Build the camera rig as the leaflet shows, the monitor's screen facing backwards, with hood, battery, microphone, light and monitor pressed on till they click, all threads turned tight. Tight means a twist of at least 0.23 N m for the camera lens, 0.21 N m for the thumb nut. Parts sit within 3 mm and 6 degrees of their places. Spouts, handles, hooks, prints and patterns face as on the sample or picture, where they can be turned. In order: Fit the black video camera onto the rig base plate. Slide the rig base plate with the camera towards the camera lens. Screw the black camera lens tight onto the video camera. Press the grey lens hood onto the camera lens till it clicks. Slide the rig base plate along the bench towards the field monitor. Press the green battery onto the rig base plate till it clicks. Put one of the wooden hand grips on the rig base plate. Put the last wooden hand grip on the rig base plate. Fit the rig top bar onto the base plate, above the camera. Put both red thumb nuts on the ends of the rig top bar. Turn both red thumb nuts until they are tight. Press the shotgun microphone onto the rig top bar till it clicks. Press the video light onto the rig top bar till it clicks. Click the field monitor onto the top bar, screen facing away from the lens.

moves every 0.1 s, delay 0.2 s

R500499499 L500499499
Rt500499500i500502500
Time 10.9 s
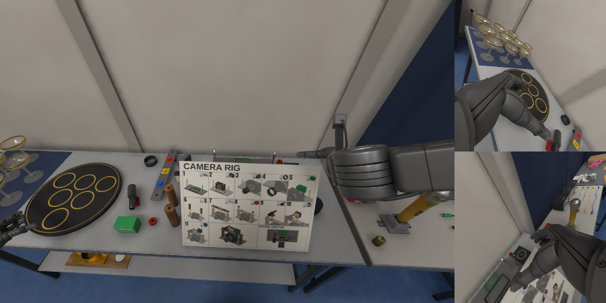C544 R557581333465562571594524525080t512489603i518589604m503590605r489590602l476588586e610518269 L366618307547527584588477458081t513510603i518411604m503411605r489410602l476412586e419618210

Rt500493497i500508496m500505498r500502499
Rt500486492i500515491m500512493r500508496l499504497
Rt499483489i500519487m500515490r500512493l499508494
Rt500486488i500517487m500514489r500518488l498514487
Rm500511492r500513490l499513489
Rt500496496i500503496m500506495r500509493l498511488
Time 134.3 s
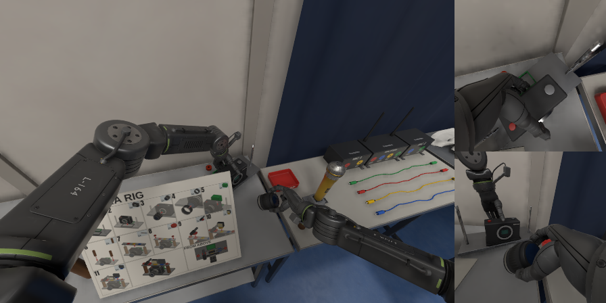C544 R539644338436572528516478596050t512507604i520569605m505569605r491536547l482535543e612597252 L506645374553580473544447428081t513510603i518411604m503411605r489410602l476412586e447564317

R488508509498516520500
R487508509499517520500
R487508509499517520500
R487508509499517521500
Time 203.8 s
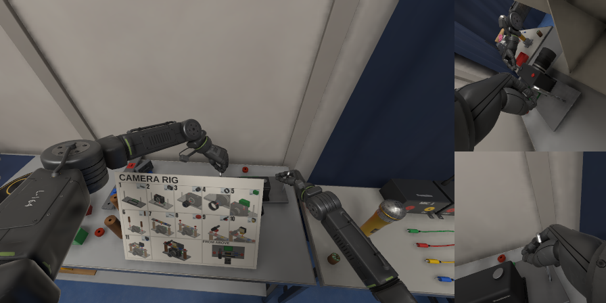C544 R550641361429555545551496586000t513535605i520543606m505541605r491535550l482534546e591618248 L493635365503599513403500524000t514459603i518451606m504461604r489458603l477456592e424571312

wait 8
Rt500503498
hold
hold
Rt500504499
Lt499502501i500502499m500498501r500499500l500499500
Lt499508502i500499500m500492502r500494500l499494500
Lt499516502i500494500m500485502r500489500l499489500
Lt499519502i500492500m500487501r500486500l500489500
Lm500488500l500492500
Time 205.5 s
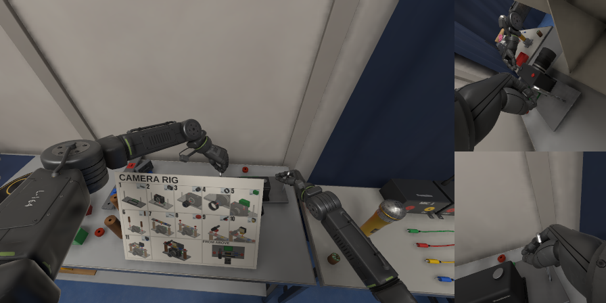C544 R550641361429555545551496586000t513535604i520543606m505540605r491535550l482534546e591618248 L493635365503599513403500524000t514463604i518450606m504457605r489455602l476453592e424571312

Lr500494500l501493500
hold
hold
hold
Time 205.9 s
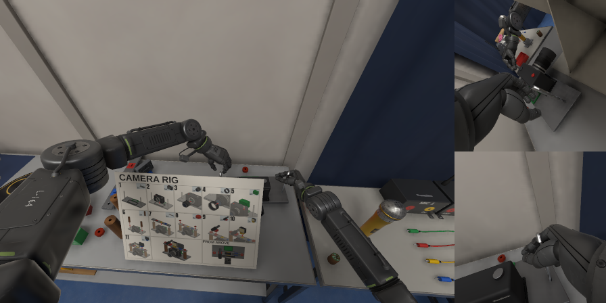C544 R550641361429555545551496586000t513535604i520543606m505540605r491535550l482534546e591618248 L493635365503599513403500524024t513479605i518443606m504442605r489442602l477441592e424571312

hold
L501499498
L507500495
L509500489500501500500
L505500480499504500500
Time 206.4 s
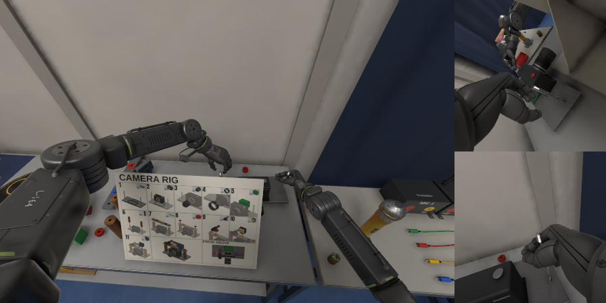C544 R550641361429555545551496586000t513535604i520543606m505540605r491535550l482534546e591618248 L494635365503599513403500524024t513479605i518443606m504442605r489442602l477440592e425571312

L499500474498507501500e492497498
L496500472498508501500e490497497
L496500476498507501500e492496498
L497500484e496499499
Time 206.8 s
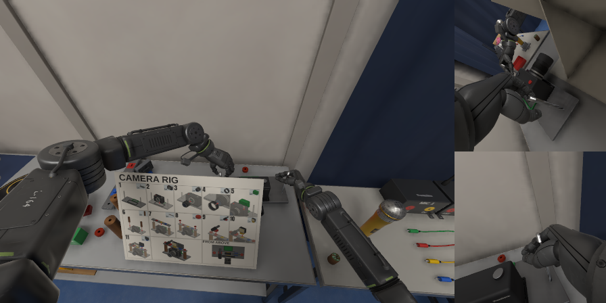C544 R550641361429555545551496586000t513535604i520542606m505540605r491535550l482534546e591618248 L495635357503599512405499530024t513479605i518443606m504442605r489442602l477440592e422570311

hold
hold
Lt500493500i500505500m500505500r500505500l500504500
L499499498i500506500r500506500
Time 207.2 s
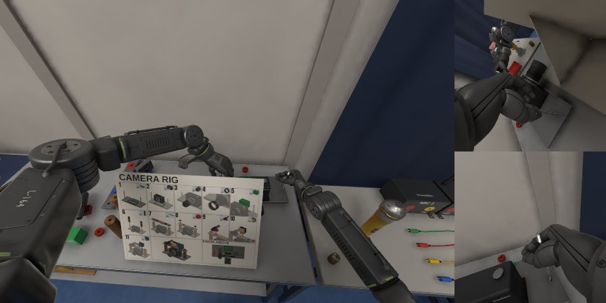C544 R550641361429555545551496586000t513535604i520542606m505540605r491535550l482534546e591618248 L495635355503599511406499533024t513479605i518443606m504442605r489442602l477440592e421569311

Lt500493500i500506500m500505500r500506500l500505500
Lt500494500i500506500m500505500r500506500l500505500
Li500505500m500505500r500505500l500506500
Lm500505500l500506500
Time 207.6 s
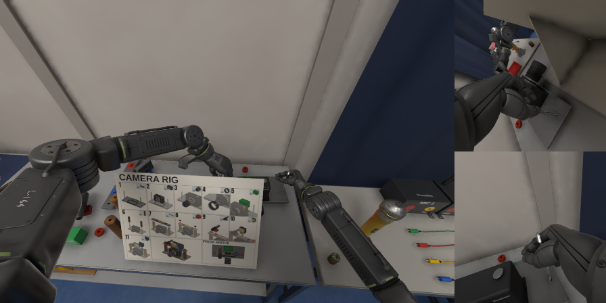C544 R550641361429555545551496586000t513535604i520542606m505540605r491535550l482534546e591618248 L495635354503599510406499533010t513471605i518450606m504448606r489449603l477446592e421569311

Lt500493498i499504499m500502499
Lt499499500i500501500m500502500
L498499500t499496500i500505500m500505500r500505500l500505500
R496499499501502500500 L497499503t500497500r500506500
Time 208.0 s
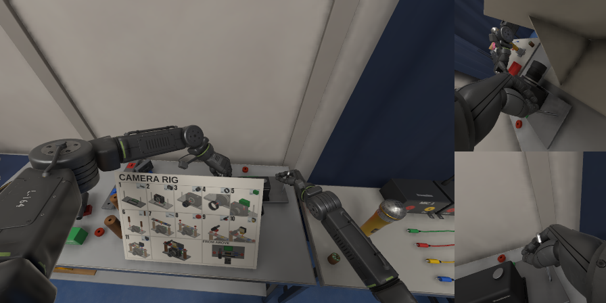C544 R550641361429555545551496586000t513535604i520542606m505540605r491535550l482534546e591618248 L495635354503599510406499533001t513466604i518454606m504453605r489452603l477452592e421569311

R495499499 L496499508t500497500m500503500
R491499500501500500500 L493500514500499499500t501493498i499505498m500502499r500506499l500505500
R488499501501498500500 L490500518500498499500t501486494i499509496m500504497l500505500
R485499502501497500500 L488500519501497500500t500479490i498513494m500507496
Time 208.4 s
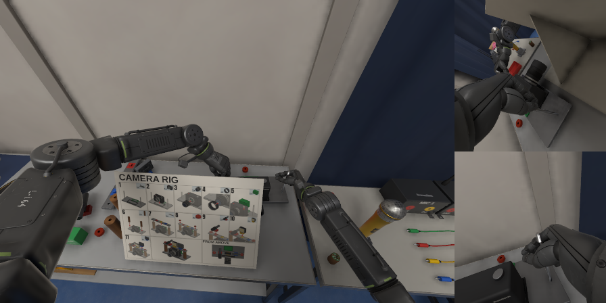C544 R550641361430554546552496585000t513535604i520543606m505540605r491535550l482534546e589619248 L494635356503599510406500533000t515464605i518456606m504454607r489459602l476456592e421570311

R482499503501496500500 L487499519501497500500t499477488i498515493m500508496
R481499504500496500500 L487499519501497500500r500496500l501496499
R481500504500496499500 L488499518501497500500r500500501l501500500
R481500503500496500500 L491499515501497499500t497481490i493515494r500501500
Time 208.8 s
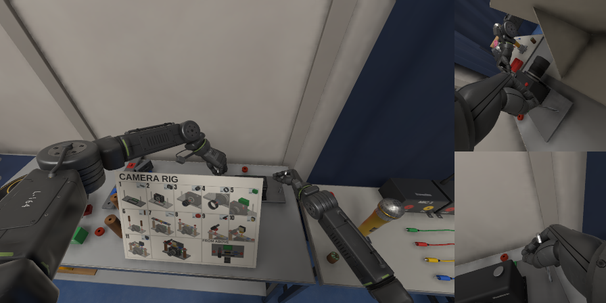C544 R547641362428554543549496587000t513534604i520542605m505540605r491535549l482534546e589618251 L490635362502599510405499530000t519460603i523455606m503459604r489461602l477460592e423571313

R483500502 L493499512i492513494l500502500
hold
R488499502 Lt497479490i492515494m500501500
R490499502501499500500 Li495517493
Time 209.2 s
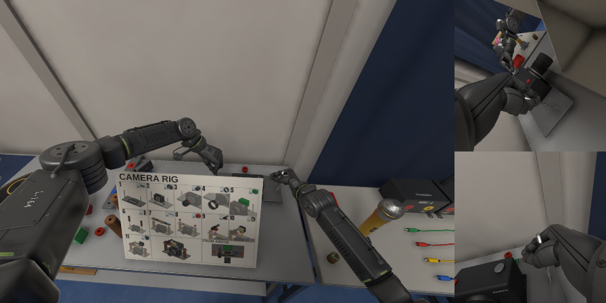C544 R544641362427555541547496588000t513534604i520542605m505540605r491535549l482534546e590618252 L488635366503599511404500528000t517460603i521455606m503462602r489462602l477460592e424572313

hold
Lt499477489m500501500
L501499500500500500500i495516493
hold
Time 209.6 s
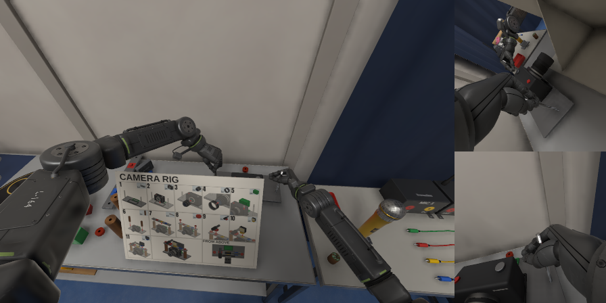C544 R544641362427555541546496589000t513534604i520542605m505540605r491535549l482534546e590618252 L488635366503599511404500528000t516462604i520456606m503463602r489462602l477460592e424571312

hold
hold
hold
hold
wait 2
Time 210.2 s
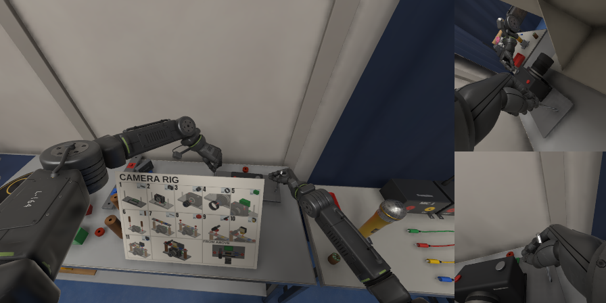C544 R544641361427555541546496589000t513534604i520542605m505540605r491535549l482534547e590618251 L487635366502599510404499528000t516462605i520456606m503463603r489462602l477460592e424571312

hold
hold
hold
hold
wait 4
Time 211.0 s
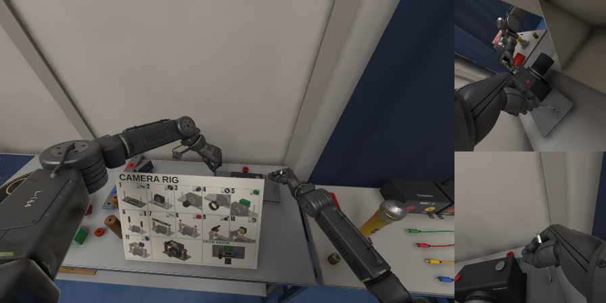C544 R544641361427555541546496589000t513534604i520542606m505540605r491535549l482534547e590618251 L487635366502599511404499528000t516462605i520457606m503463603r489462602l477460592e424571312

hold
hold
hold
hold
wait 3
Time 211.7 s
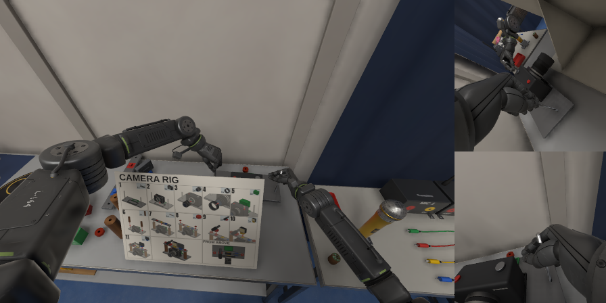C544 R544641361427555540546496589000t513534604i520542606m505540605r491535550l482534547e590618251 L487635366502599511404499528000t516462605i520457606m503463603r489462602l477460592e424571311

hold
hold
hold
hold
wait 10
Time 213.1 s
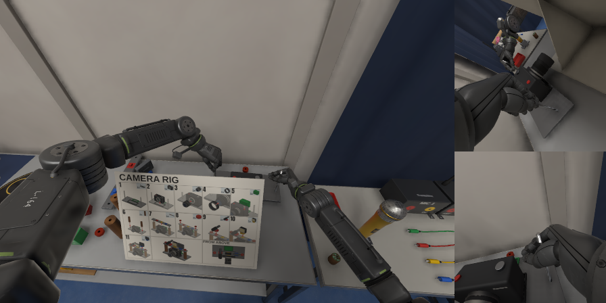C544 R544641361427555540546496589000t513534604i520542606m505540605r491535550l482534547e590618251 L487635366502599511404499528000t516462605i520457606m503463603r489462602l477460592e424571312

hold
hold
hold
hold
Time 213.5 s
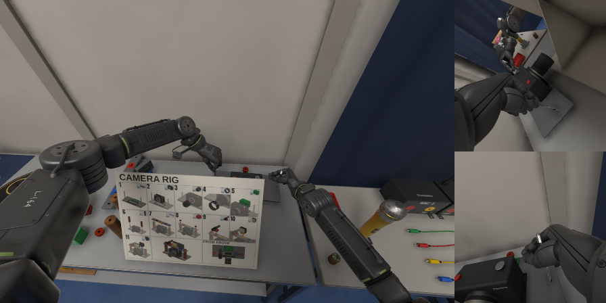C544 R544641361427555540546496589000t513534604i520542606m505540605r491535549l482534547e590618251 L487635366502599511404499528000t516462605i520457606m503463603r489462602l477460592e424571312

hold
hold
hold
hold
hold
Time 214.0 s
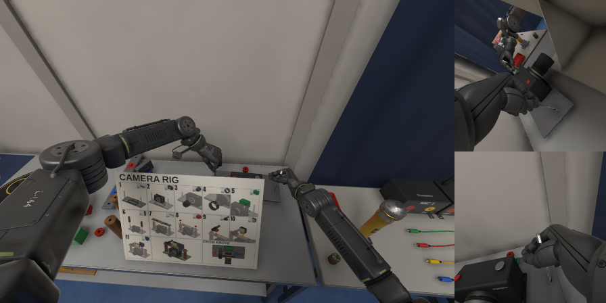C544 R544641361427555541546496589000t513534604i520542606m505540605r491535549l482534547e590618251 L487635366502599511404499528000t516462605i520457606m503463603r489462602l477460592e424571312

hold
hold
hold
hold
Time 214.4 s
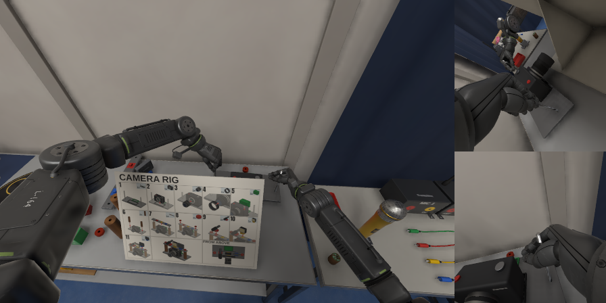C544 R544641361427555540546496589000t513534604i520542606m505540605r491535549l482534547e590618251 L487635366502599510404499528000t516462605i520457606m503463603r489462602l477460592e424571312

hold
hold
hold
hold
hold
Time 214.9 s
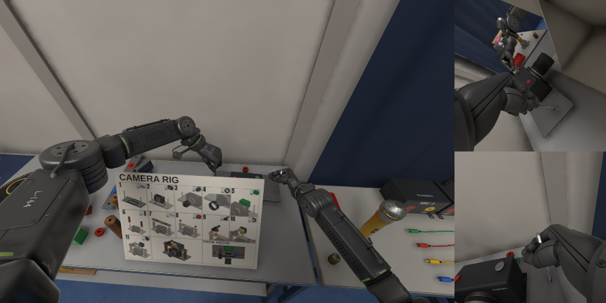C544 R544641361427555540546496589000t513534604i520542606m505540605r491535549l482534547e590618251 L487635366502599510404499528000t516462605i520457606m503463603r489462602l477460592e424571312

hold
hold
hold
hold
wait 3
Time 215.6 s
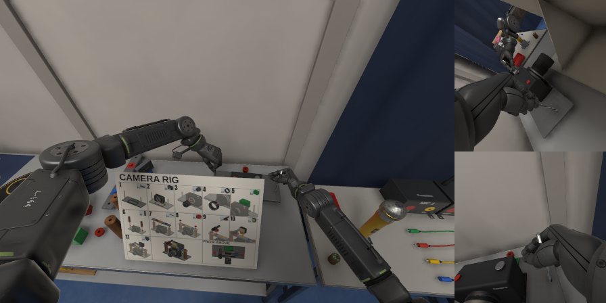C544 R544641361427555541546496589000t513534604i520542606m505540605r491535549l482534547e590618251 L487635366502599510404499528000t516462605i520457606m503463603r489462602l477460592e424571312

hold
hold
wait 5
R492500498501499500500 L501500502
R489500497501498500500 L499500507500499499500
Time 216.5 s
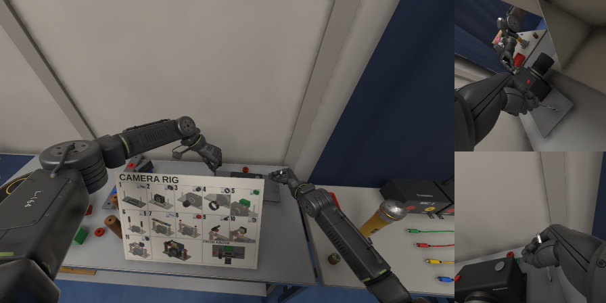C544 R544641361427555541546496589000t513534604i520542606m505540605r491535549l482534547e590618251 L487635366502599510404499528000t516462605i520457606m503463603r489462602l477460592e424571312

R483499496501497500500 L495500511500498499500
R477500496500496501500 L491500515501497499500
R472500497500495500500 L487500518501496500500
R468500497500494500500 L485500519501496500500t500475488i496517492m501502499
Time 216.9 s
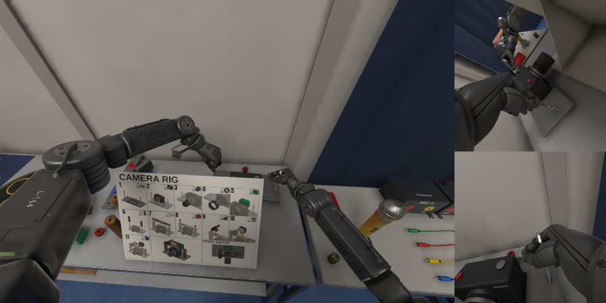C544 R542641361426555539544495590000t513535604i520542606m505540605r491535549l482534547e589618253 L486635369502599510404499527000t516462605i520456606m503463603r489462602l477460592e425572313

R466499497501494500500 L484500519500496500500
R465499497501493501500 L484500517500496499500
R464499497501493501500 L484500515501496499500
R464499499500493501500i500498499m500500499r500499504 L483500512501496499500
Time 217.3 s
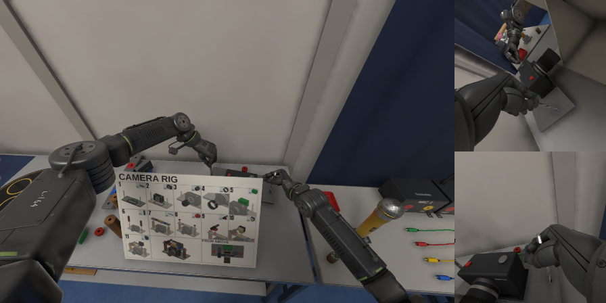C544 R535641360424555535539496592000t513534604i520541605m505540605r491535548l482534546e588618254 L481635374501599510403499523000t515461605i519456606m504462603r489462602l477460592e427572314

R464499502500492500500 L480500509501496499500
R464499505500492500500m500499499e493494521 L478500507501495500500e495497499
R465500507501492500500i499498499 L476500504501495500500e490497498
R468500507501492500500i499497499m500496499r501499504 L475499502501495500500i497517493e489497499
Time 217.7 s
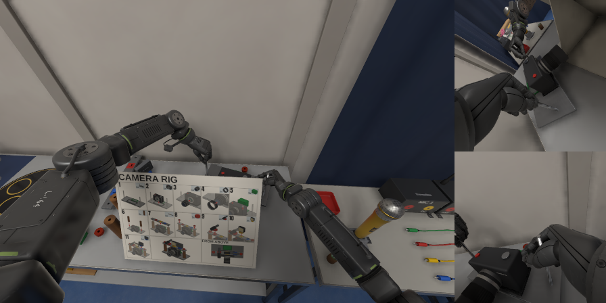C544 R528641359421555529532496595000t513535604i520541605m505541605r491536547l482534546e586617257 L475635378502599510402500518000t514461604i519456606m504461604r489462602l477460592e427573313

R472500508500493500500t501513495i498494498m499493497 L477500501500496500500
R478500507t503521491i497490496m498489495r500498500l500500499 L480500500i497518492
R483499504498497500500t503524489i496489495m498489494r500498499l500500499 Lt501503500i499504499m499500500r500496500l500496500
Ri496491495r500498499l500500498 Lt501502500
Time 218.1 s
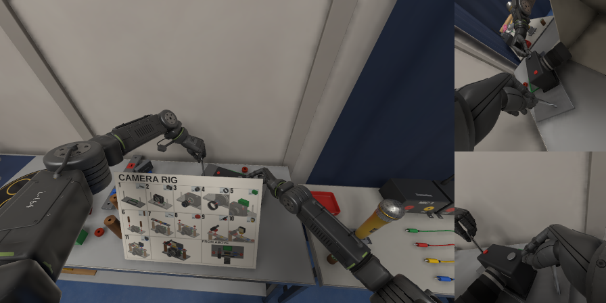C544 R521641360419554524525494597000t513534604i520540605m505539605r491538550l482535546e586615262 L469635379501599511401499513000t512458603i519456606m504459605r489462602l477460592e424572312

Rt503521489i496492496m498492494 Lt501499499i498505498
Rm498492495r501498499l501500499 Lt501493497i498508497m500501500
Rt503520489i496493497m497492495l501500499 Lt501490496i499509497
R495499501i496493497m497492495 Lt502488495i499511496m501502499
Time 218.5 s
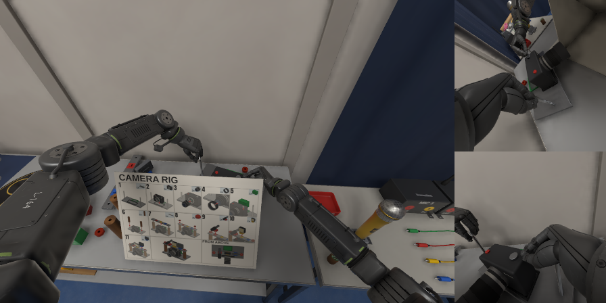C544 R519641361419554522523494597000t513537603i521538604m505538604r491538549l481536546e586615263 L468635379500599511401499513000t512461604i518455606m503460604r489458602l477457592e423572312

Rt503518490m497493495r500498499 Lt501495498i499508497m501500500
Lt500501500i499503499m500498501
Rt503517490i496493496 Lt500502500i500503499
Rt502517490 Lt500500499
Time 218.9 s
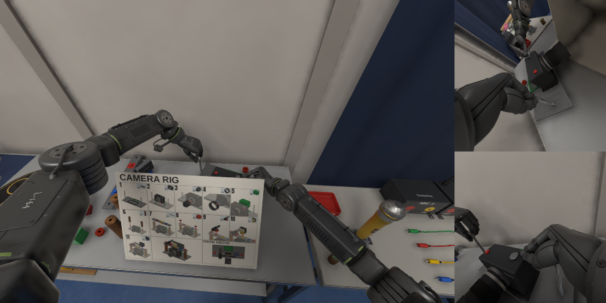C544 R518641361419554522523494597000t514538602i522539604m506538604r491538548l481536545e586615263 L468635379501599511401499513000t512460604i518456606m504461604r489458602l477456592e424572311

Ri497494497 L500499499
Lt500498499i500504499
Rt502516490m497493496 L500494499
Ri497494497 L500485499
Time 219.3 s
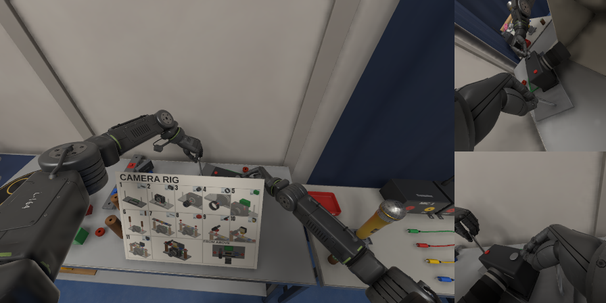C544 R518641361419554522523494597000t514538602i522539604m506538604r491538548l481536545e586615263 L468635379501599511401499513000t513462603i519456606m503460604r489458602l477456592e424572312

L501476498500499500500t499500500i500502500m499497501r500498501l500498500
Rt502516491 L505470498t499508501i499494501m499491502r500492501l499494501
Rt502515491i498495498m498495497 L508476497t499517501i500487501m499484502r500488500l499489500
Rm496497498 L512488497t500518500i500486500m500485500r500486500l500488500
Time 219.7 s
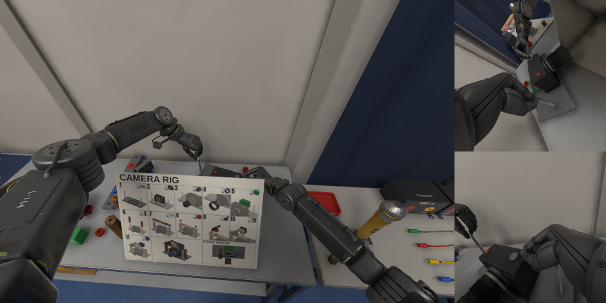C544 R518641361419554522523494597000t514537601i522539604m506537604r491538548l481536545e586615263 L468629378501599511401499512000t512463604i519456606m503457605r489455603l477454592e422569311

Ri498495498l500500499 L513503497500500499500i501482500m501489499
Rm500495497 L511515498i500477499l501493500
Rt502507495m500495497 L505521498t500502500i499491498
Rm500496498l501499499 L501522498i499501499
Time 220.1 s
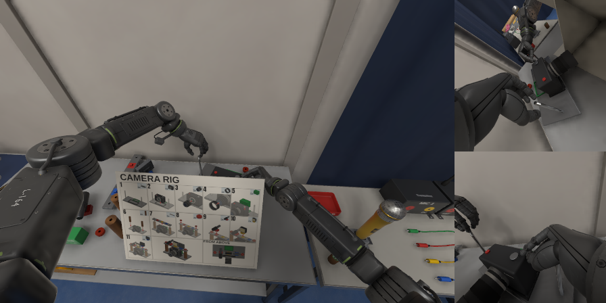C544 R518641361419554522523494597000t513544597i522539604m503535602r491538548l481536545e586615264 L472628378501599511401500512028t512481604i519439606m503441605r489442603l477442592e423569312

L500517498
Ri499495498 L500511498t501499501i500504500m500501500
Rt500507495m499498498r500499499
Ri499496499m498500499 L500501499
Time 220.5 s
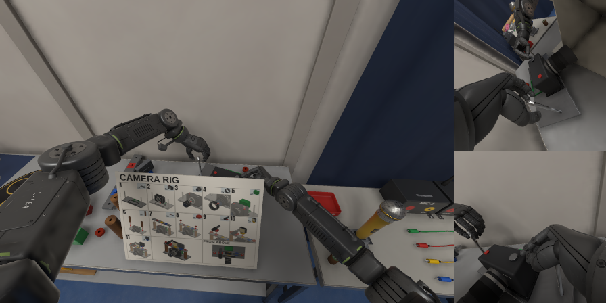C544 R518641361419554522523494597000t515543597i522539604m505534602r491538548l481536545e586615263 L472634378502599510401500512028t512481604i518440605m503441605r489441603l477440592e424572312

Lt500495500i500504500m500505500r500506500l500504500
Rt500506495i499496498 Lt500495500
Rt501505496m498501500 Lt500495500i500504500m500505500r500506500l500504500
Ri500497499 Lt500496500i500504500m500505500r500506499l500505500
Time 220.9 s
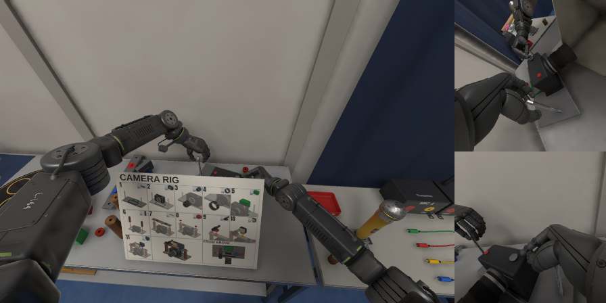C544 R518641361419554522523494597000t513544595i522539605m504534601r491538548l481536545e586615264 L472635378502599511401500512020t513477605i518444605m503445605r489446603l477442592e425572312

Rm499500500 Lt500495500i500504500m500505500r500506500l500505500
Rt501504497 Lt500495500i500504500m500505500r500506500l500506500
Lt500495500i500504500m500505500r500505500l500506500
Rt500504497i500496498 Lt500495500i500504500m500505500r500505500l500506500
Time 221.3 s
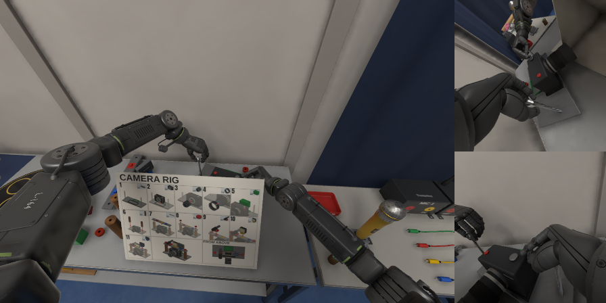C544 R518641361419554522523494597000t513544595i522540605m504534601r491538548l481536545e586615264 L472635378501599511401500512010t513472605i518448605m503451605r489453603l477448592e425572311

Lt500498500i500504500m500505500l500506500
Rm499500499 Lt500500499i500504500m500505500
R497499499499499500500t500504498 L498499498500499500500i500505500m500503500e500497500
R493500500499497499500i501498499m500499500 L494499499t501492498i499502499m500501499r500502500l500502499
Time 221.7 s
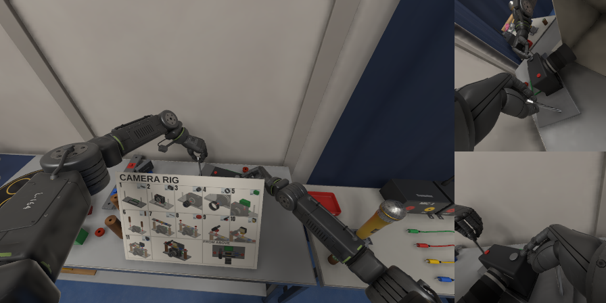C544 R518641361419554522522494597000t513545594i521538604m504534600r491538548l481536545e586614264 L472635378501599511401500512003t512470605i518452605m503457605r489457603l477455592e424572311

R486500502499495499500t500503498 L487499499501498500500t502482494i499506497m500502498
R478500505499492499500m500499500 L479499500501497500500t503477491i499510495m501503497l500501500
R471500507498490499500m500498499l500499499 L474499500500496500500t503482492i499513494
R466500508498488498500t500501500i501499500m499500500l500500499 L469500501500495500500t503485494i499517493m500503498
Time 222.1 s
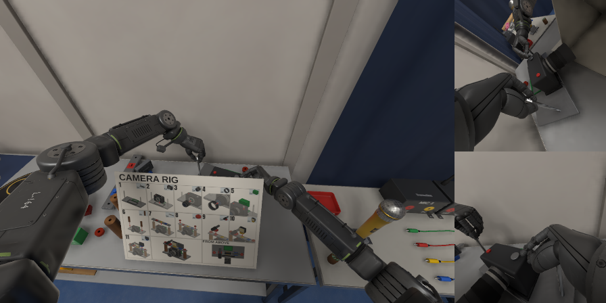C544 R515641362418554519518494598000t513545594i521538604m504534601r491537547l481536544e585613267 L469634378501599511401500510000t512464603i518449606m503459604r489459603l477457592e422572311

R463501509498488497500t499493503i503503501m500503502r500500499l500500499 L466500502500495500500t502483492i499515494m500505498
R461504508498488496500t497487505i503505502m500507504 L464501503500495500500t501486493i498513495
R460505507499487497500t498494503i502503501m498512508r500499501l501499500 L466501502500495500500r500499500l500499500
R458505507500488498500t498498501i501500500 L467501502500495499500
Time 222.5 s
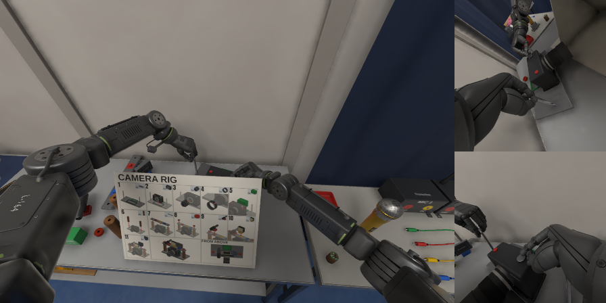C544 R508640365417555508506495600000t514541596i523542605m505526593r491537546l481535543e583606277 L459634379500599511400500505000t513456601i519454605m503457605r489459603l477457592e416572310

R458504508501488498500t497493503i499500500m499518514r500499500l501500500 L466500500500495499500i499512495
R458508509500488497500t498501501i498497499m500510507r500499501l501500501 L466501501500495499500e490497496
R496501501500500499500t500509498i496492497m499505505 L497502502500500499500e502499501 B500500500
R496501501t501514496i496490496m499503504r500500501 Le506501503 B500500499
